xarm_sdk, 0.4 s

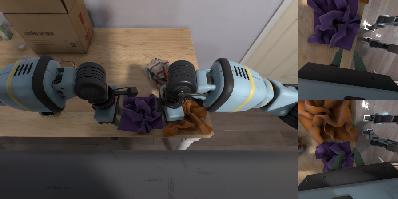R 384 -55 854, -3 11 -99, -99 -15 1, 31. L 383 110 855, 0 -14 -99, -100 6 -1, 34. Base. Head 0 58. Camera 163 0 1337, 53 0 -85, 0 -100 0
right.set_servo_cartesian([383.8, -55.2, 854.1, 179.4, 6.3, -81.4])
right.set_gripper_position(239)
left.set_servo_cartesian([383.4, 110.5, 855.2, -179.7, -7.9, -93.2])
left.set_gripper_position(260)
base.move(0.0, 0.0, 0.0)
head.move(0.0, 58.3)

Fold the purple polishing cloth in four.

right.set_servo_cartesian([388.0, -33.4, 818.2, 180.0, 7.7, -87.3])
left.set_servo_cartesian([386.8, 109.7, 818.2, -179.4, -8.2, -98.3])
base.move(0.1, 0.0, 0.0)
